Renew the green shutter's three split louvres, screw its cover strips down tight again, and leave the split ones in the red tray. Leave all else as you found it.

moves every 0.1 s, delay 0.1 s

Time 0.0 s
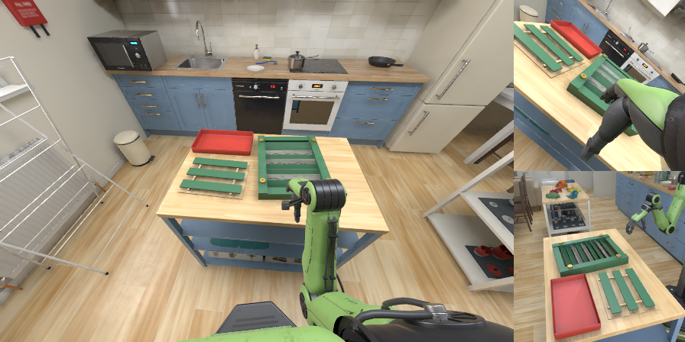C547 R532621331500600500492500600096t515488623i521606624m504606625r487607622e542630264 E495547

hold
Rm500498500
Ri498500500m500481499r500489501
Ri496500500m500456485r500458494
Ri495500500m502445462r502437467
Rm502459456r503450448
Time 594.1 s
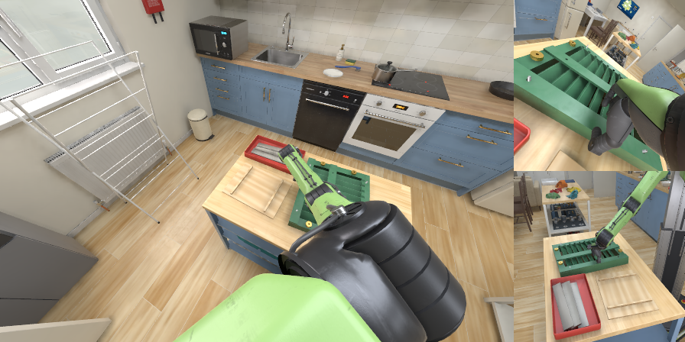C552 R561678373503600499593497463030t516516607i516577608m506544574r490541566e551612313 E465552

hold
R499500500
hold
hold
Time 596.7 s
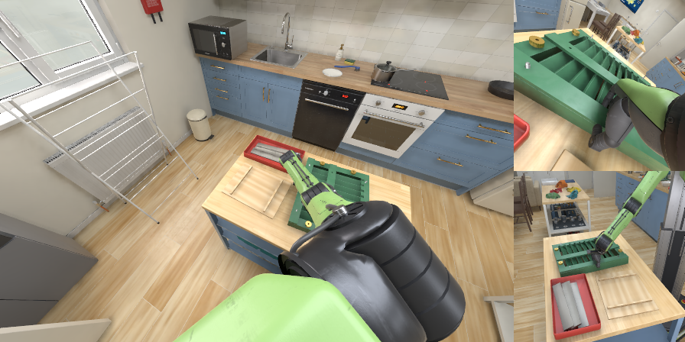C552 R562687373499600501593501462022t516521607i517571607m506544570r490541561e549612314 E465552

Rt501506498m500500497
Rm500500497r500501497
R500498500
R500497500m500500497r500501498
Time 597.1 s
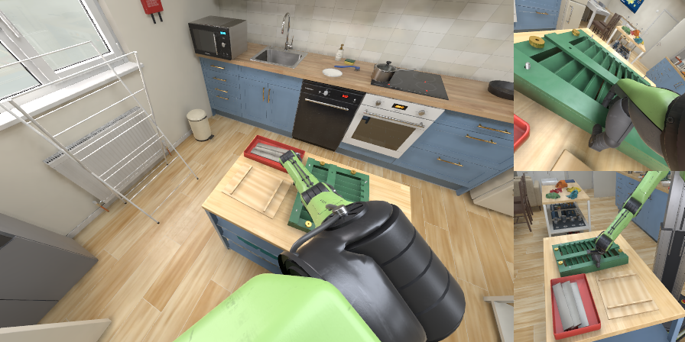C552 R562687373499600501593501462022t516521607i517571607m506544566r490541558e549612314 E465552

R500495500
R500493500499500499500m500501498r500501499
R500491500
R500490500500500499500
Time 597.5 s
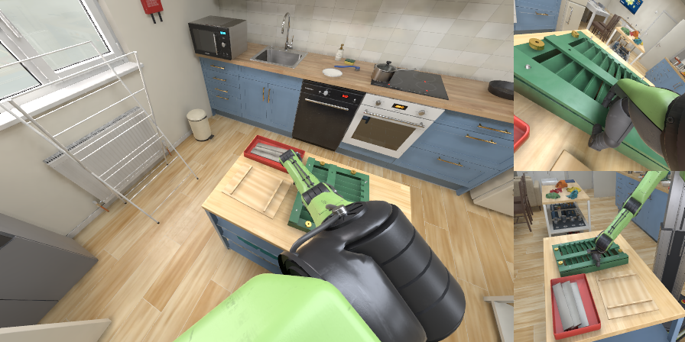C552 R562685373500600500593500463022t517521606i517571607m506544563r490542557e549612314 E465552

R500488500500500499500
R500487500499500499500
R500491500499500499500
hold
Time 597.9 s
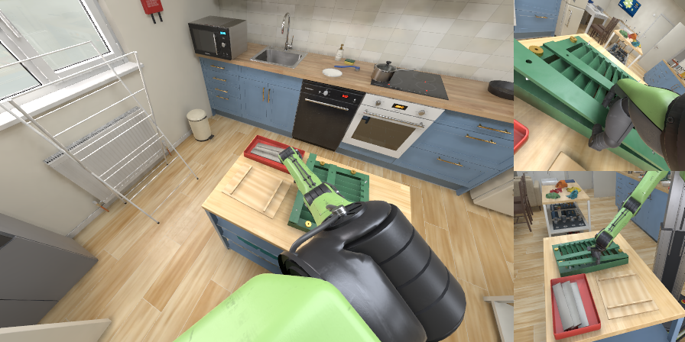C552 R562680373502600499593498463022t517521606i517571607m506545563r490543556e551612313 E465552

hold
hold
R500496500
R499492499500500499500
R499490499
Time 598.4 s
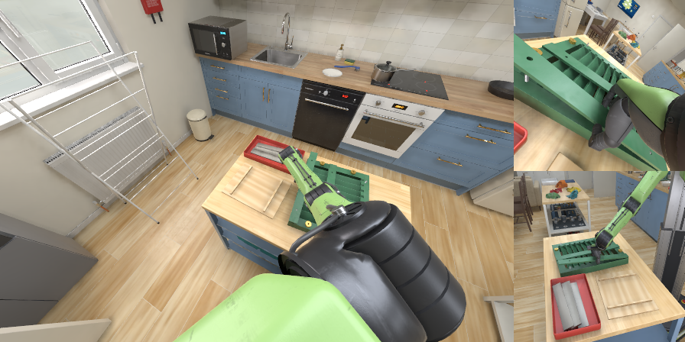C552 R562679373503600499593497463022t517521606i517571607m506545563r490543556e552612313 E465552

R500490499499500499500
R500490499499500499500
R499491499
R499491499500500499500
